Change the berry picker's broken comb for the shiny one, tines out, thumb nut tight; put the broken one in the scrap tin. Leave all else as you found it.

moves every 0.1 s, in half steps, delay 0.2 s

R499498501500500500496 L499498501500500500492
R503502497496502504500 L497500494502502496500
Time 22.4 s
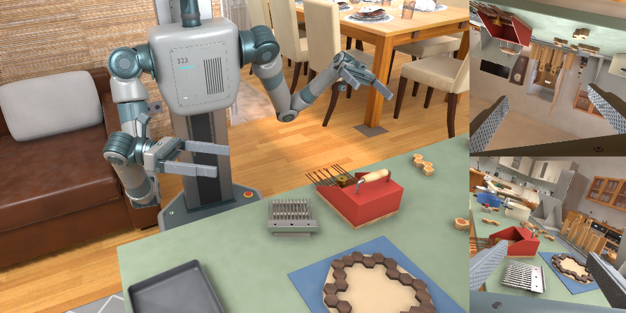C533 R485614422598507480482479404128e410681481 L610621524513507401591540515128e547676616

R510508490487504509494 L496506481503504486491
R523520478471510522500 L490514457509508469500
R538532462452514534496 L485522432514512451491
R547540448433520546500 L476528404521518431500
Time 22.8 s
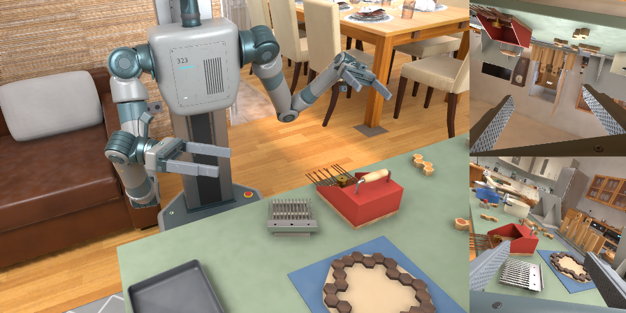C533 R487615421597510478481474405120e410680480 L610621522512508401592535514112e548676615

R549544438418522555496 L468530384522524416492
R540538438405522559500 L459528371524530406500
R529524437399520559496 L449524370526536402491
R517510445395516558500 L443518372526540399500
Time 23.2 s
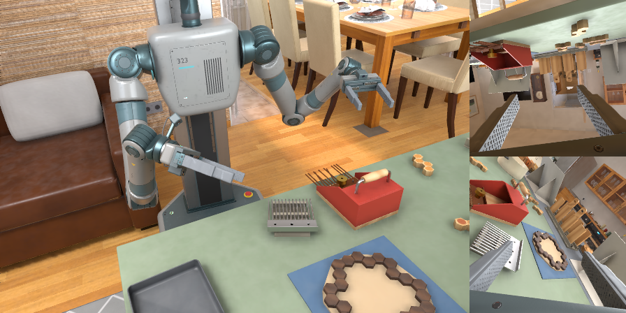C533 R495622412589524460484435426112e409678476 L606627505506515401600494505095e554677609

R509496454394512556496 L439514379526544399491
R504484463394508553500 L437512386526548399500
R502474473394504553495e430482478 L435512393524552400493
R502466484392500552500e423476474 L437510403524556403500
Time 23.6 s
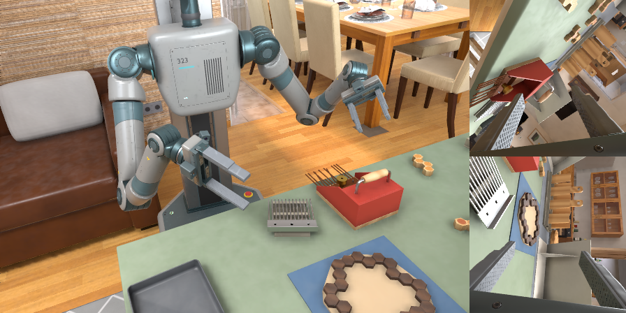C533 R498624402575521438510403480104e404676473 L596630482495529405577440478077e570673600

R503460494392496552496 L438510413524558409495
R505458509394494550500 L444510426525560416500
R509458519394492550495 L450512438524560423495e618368424
R512460530394490550500 L456512451523558431500e599374421
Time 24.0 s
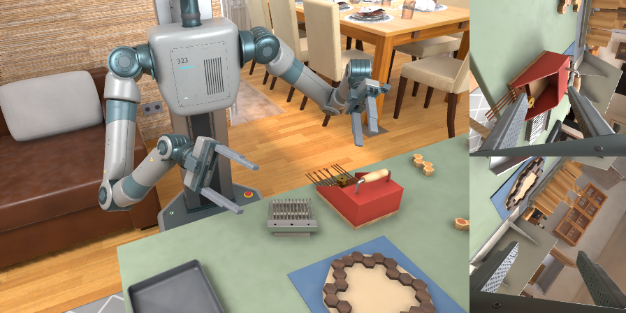C533 R499618399572499431543423547095e388671468 L584633464486550415514416448065e599652587

R513464537395488549500 L462512459523554440500e578390416
R516470543397486548495 L469510466523552446500e550426401
R518476549398486546500 L470510471524552450500e526460385
R521482554397486545495 L470510474526556451500e507484367
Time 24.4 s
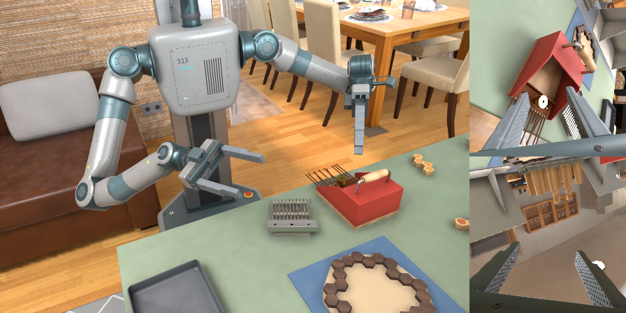C533 R502612404578483440555473579085e378665463 L578635456483565426469425441060e612637576

R524488560394484545500 L468512475530562450500e499484356
R523498563394482545495 L468514478534568452500e493474350
R523504563391480545500 L470516479540574452500e486464345
R522512562393480543496 L472516485544578453500e478458345
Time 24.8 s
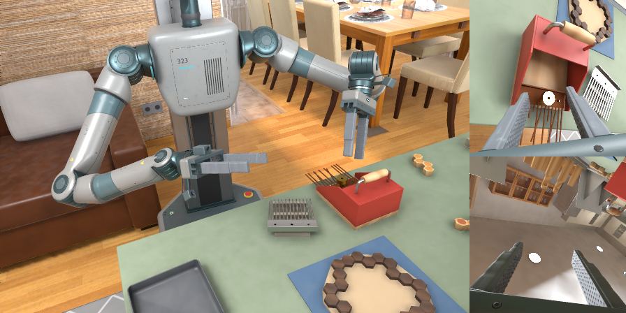C533 R506609413589475461546540579075e368653455 L573638451482581444430450449060e615631555

R521516557393478540500 L475514488545580455500e479440358
R520522553394476539500 L476512492545576460500e487416381
R518526549393472538500 L482510495543568467500e492402404
R517530544393470538500 L489508500536554474500e492404425
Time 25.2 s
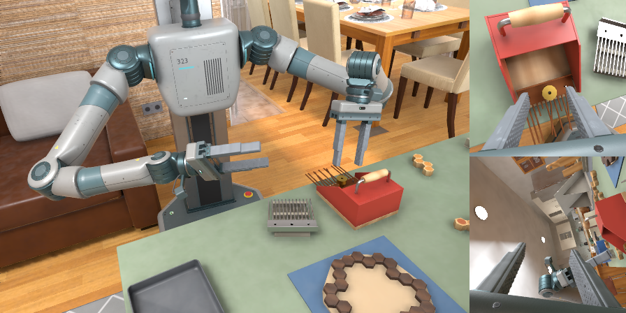C533 R511612423598483487521589540071e362636446 L569641448488596475403483480060e612624530

R514534536391466536500 L493506501527538482500e494426450
R512534527393464535500 L496504501517524489500e497450470
R508532520393460535500
R505530511394458533500
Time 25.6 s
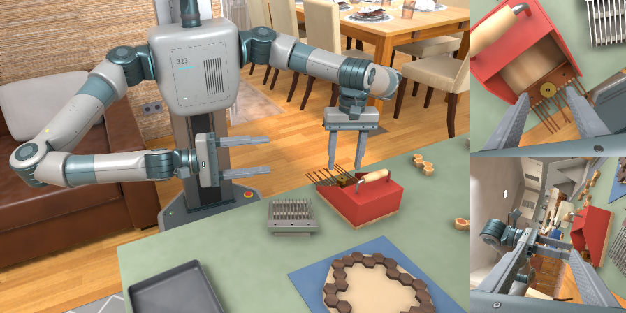C533 R514617430599504510498597478071e362617437 L567643448499600498400499510060e610608516

R501524504396454535500
R493516496398450538500
R486506488401446538500
R482498484408444540500
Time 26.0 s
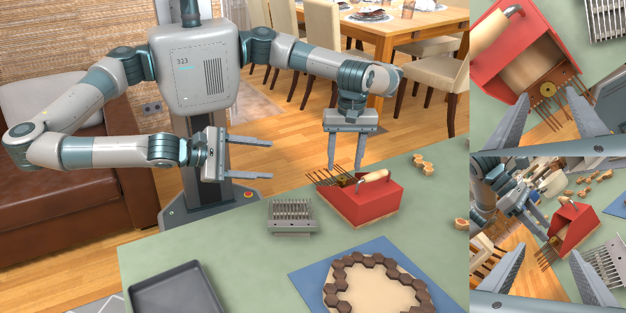C533 R515623432591535522494563423071e368600431 L566643447500600500401500513060e610605514

R478492482420446537500
R478488482432454533500
R482486487453466525500e541430497
R486490491470478517500e534452498
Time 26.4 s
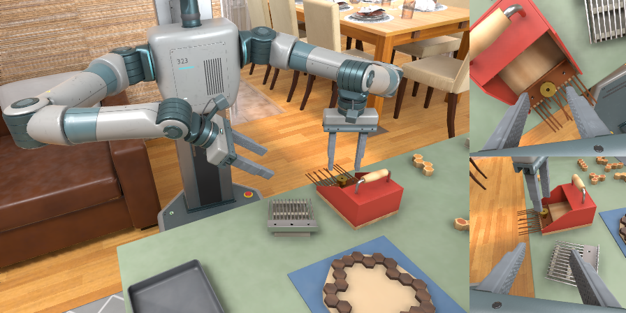C533 R512623429572566522515516402071e378583427 L566643447500600500401500513060e610605514

hold
R496498498494496503500
L499498501
hold
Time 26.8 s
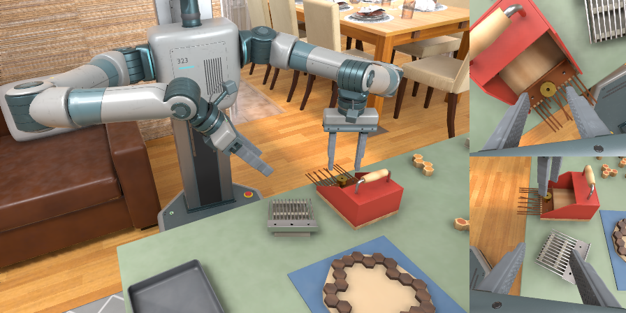C533 R510621427562576518527500404071e384573427 L567643448500600500401500513060e610605514

R497496503500500500500
hold
hold
R499498501 L497496503
hold
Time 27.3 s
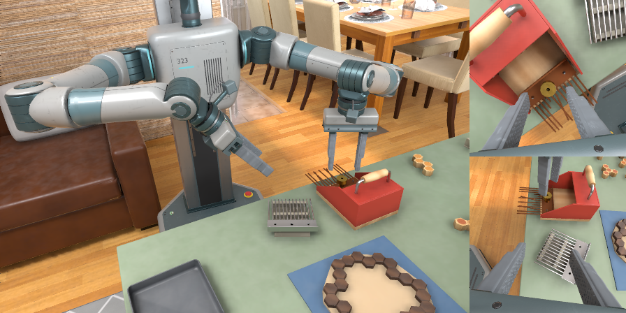C533 R510621427562576517527500404071e384573427 L567643448500600500401500513060e610605514

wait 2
L499504501500508500490
L499512501500514500480e503494503
L499524501500524500500e507486507
L499530501500528500500e508482509
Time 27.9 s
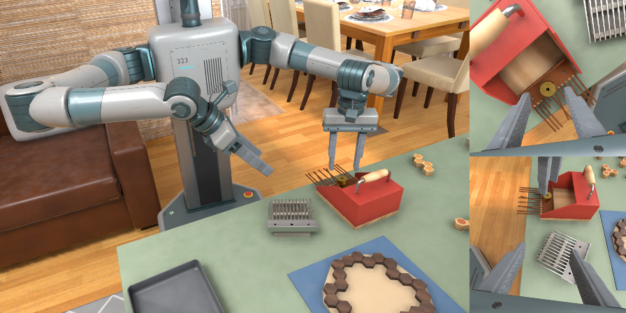C533 R510621427562576517527500404071e384573427 L566644448500600500401500515041e610605514

L499534501500528500500e507484507
L496532501500524500500e504492504
L499528501e504496507
L499526501e504498507
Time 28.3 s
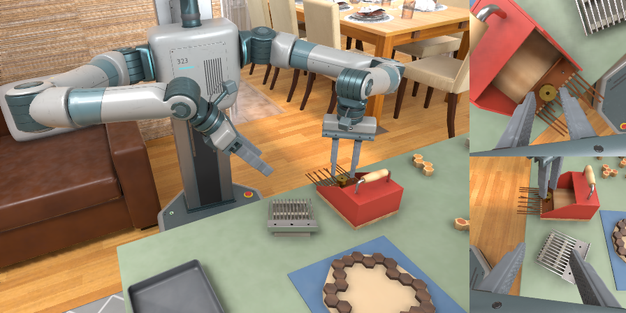C533 R510621427562576517527500404071e384573427 L566649448500600501405500530040e612602516

L499520501e503500506
L499516501e500502500
hold
hold
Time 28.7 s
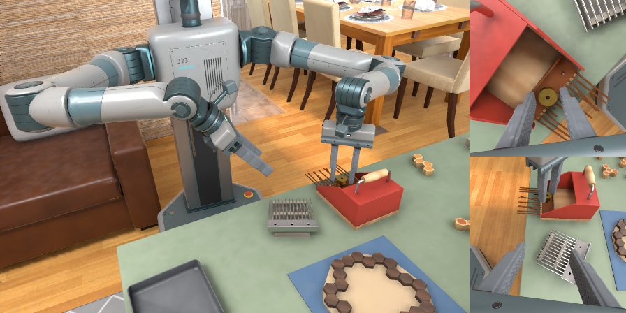C533 R510621427562576518527500404071e384573427 L566654448500600500406500535040e613601517

hold
L499498501500500500460
hold
hold
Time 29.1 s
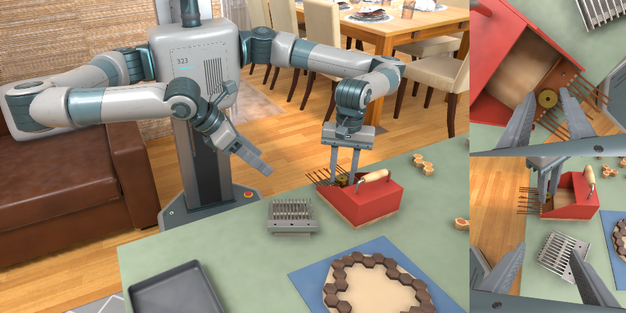C533 R510621427562576518527500404071e384573427 L566655448500600500406500534035e613602517

hold
L499498501500494500500
L499498501500454500500
L499498501500418500500
L499498501500422500500
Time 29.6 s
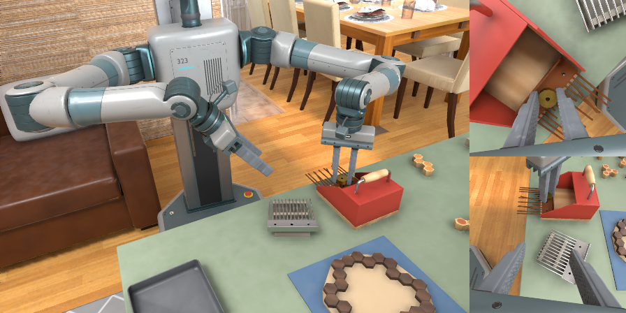C533 R510621427562576517527500404071e384573427 L566655448500600500405500532028e613602517

hold
hold
hold
hold
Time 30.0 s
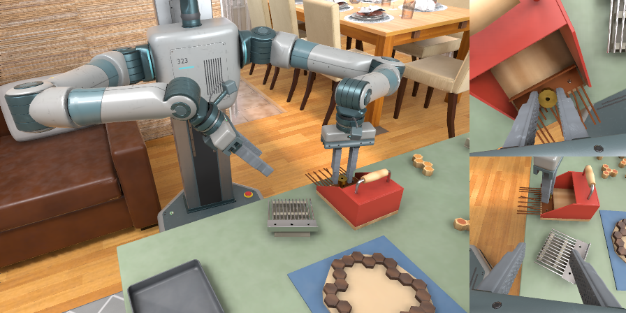C533 R510621427562576517527500404071e384573427 L566655448500600500400500495028e612602517

L499498501500454500500
L499498501500408500500
L499498501500374500500
L499498501500366500500
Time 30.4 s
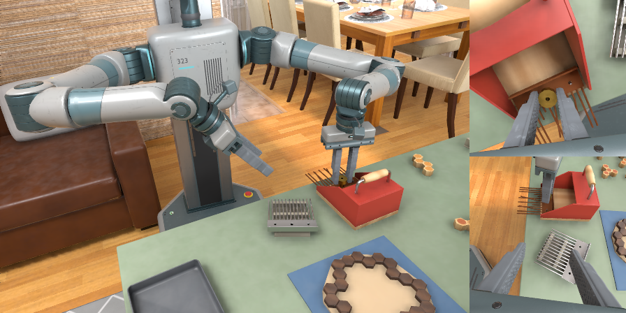C533 R510621427562576517527500404071e384573427 L566655448500600500402500481028e612602517

L499498501500364500500
L499498501500364500500
L499498501500364500500
L499498501500364500500
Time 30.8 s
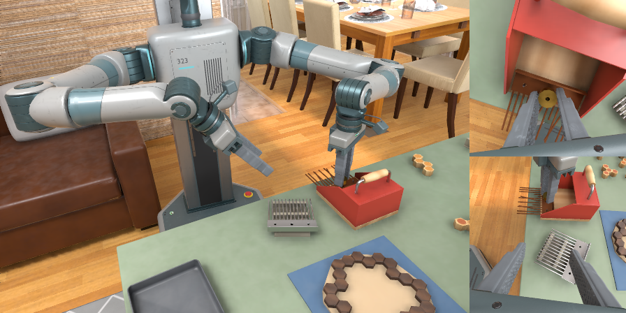C533 R510621427562576517527500404071e384573427 L566655448500600500445500416028e612604517

L499498501500362500500
L499498501500362500500
L499498501500364500500
L500498503500364500500e497506497
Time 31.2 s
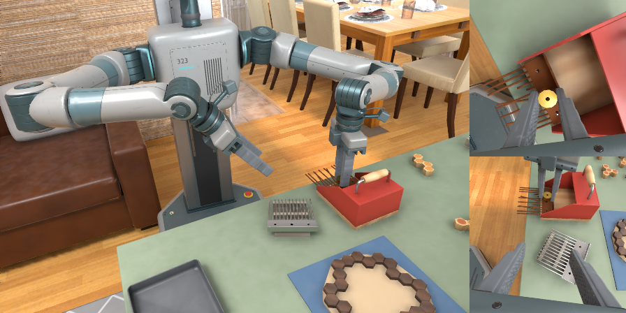C533 R510621427562576518527500404071e384573427 L566654447500600500523500403028e612606517

L499498501500364500500e502482496
L500498503500362500500
L498498504500362500500
L498498504500362500500
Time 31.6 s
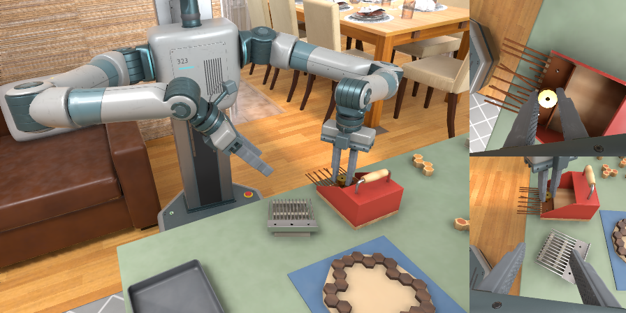C533 R510621427562576518527500404071e384573427 L566654447500600500587500450028e612606517

L497498503500364500500
L497498503500364500500e496508496
L497498503500364500500
L497498503501364501500e497498494
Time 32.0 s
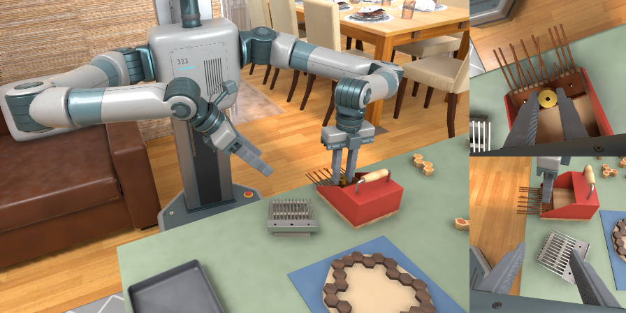C533 R510621427562576518527500404071e384573427 L566654448500600500595500530028e612606517

L499498501501364501500e503486500
L499498501500362500500
L499498501500362500500
L499498501500362500500e499504499
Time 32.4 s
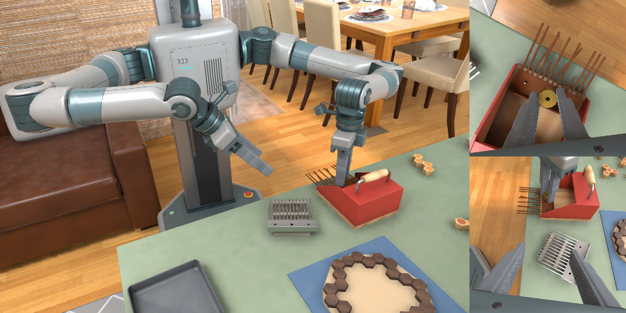C533 R510621427562576518527500404071e384573427 L566654448500600500544500590028e612605517

L499498501500364500500
L499498501500372500500
L497498500500408500500
hold
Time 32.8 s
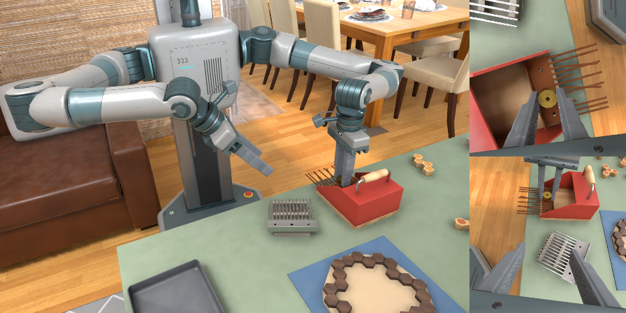C533 R510621427562576517527500404071e384573427 L566654448500600500464500593028e612605517

hold
hold
hold
L499498501500500500510
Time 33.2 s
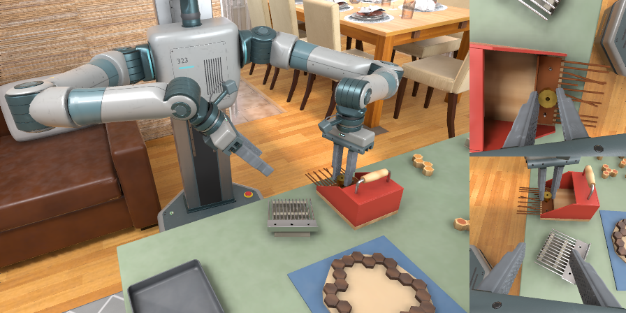C533 R510621427562576517527500404071e384573427 L566654448500600500438500578028e612606517

L499498501500500500509
hold
hold
L499498501500508500500
L499498501500546500500
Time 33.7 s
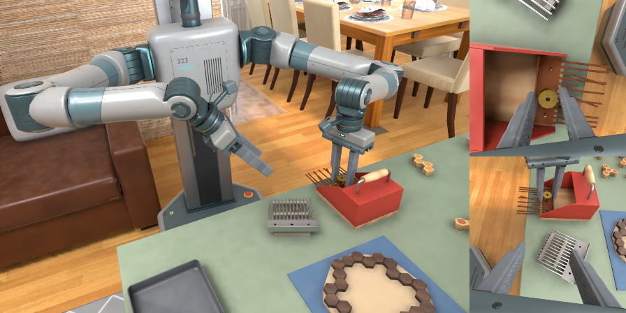C533 R510621427562576518527500404071e384573427 L566654447500600500438500578037e612606517

L499498501500588500500
L499498501500620500500
L499498501500632500500
L499498501500636500500
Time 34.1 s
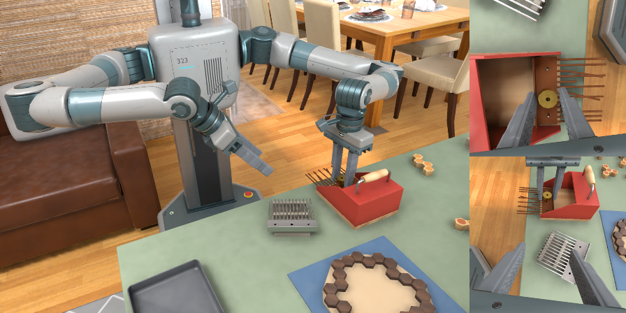C533 R510621427562576517527500404071e384573427 L566654448500600500457500590037e612605517

L497498503500636500500
L497496503499636501500e503488500
L499496501499636501500
L499496501500636500500
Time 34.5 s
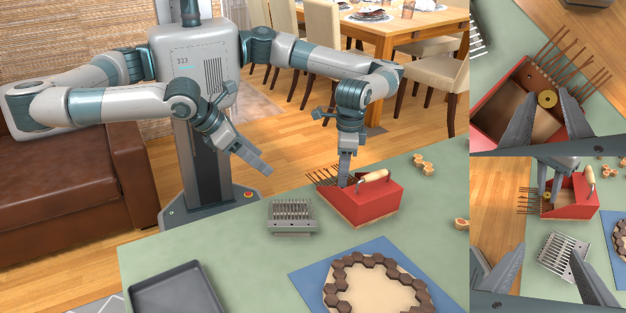C533 R510621427562576517527500404071e384573427 L566655448500600501534499594037e612604517

L499498501500636500500
L497498500500638500500
L497498500499638501500
L499498501499636501500
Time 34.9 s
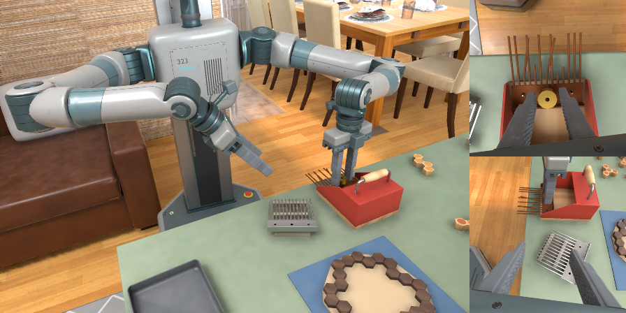C533 R510621427562576517527500404071e384573427 L566654448500600501592500539037e612602517

L499498501500636500500
L499498501500636500500e500490497
L499498501500636500500
L499498501500636500500
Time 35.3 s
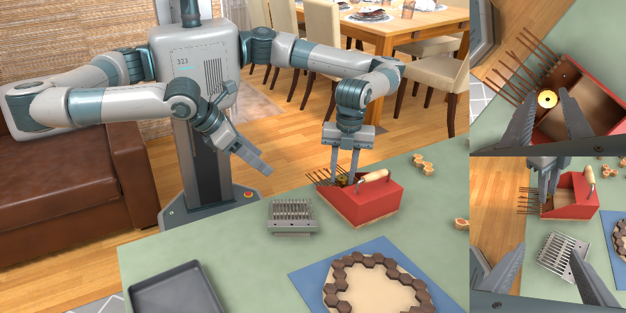C533 R510621427562576517527500404071e384573427 L566654448500600500587500450037e613601517

L499498501500636500500
L499498501500636500500
L499498501500636500500
L499498501500636500500
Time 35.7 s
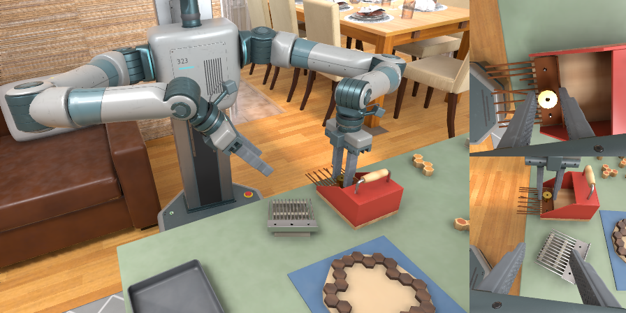C533 R510621427562576517527500404071e384573427 L566655448500600500533500406037e613600517

L497498503500636500500
L497496503500636500500e500488497
L499496501500636500500
L499496501500636500500
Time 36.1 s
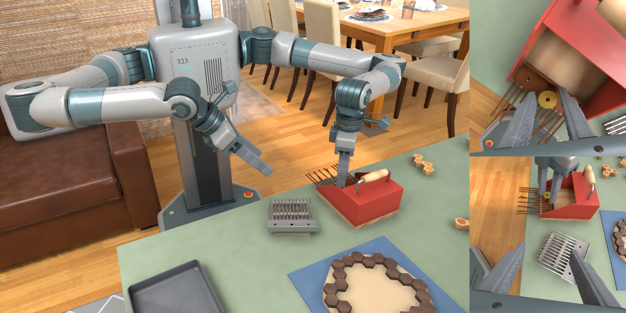C533 R510621427562576518527500404071e384573427 L566655448500600500454500411037e613600517

L499498501500630500500
L499498501500592500500
L499498501500548500500
hold
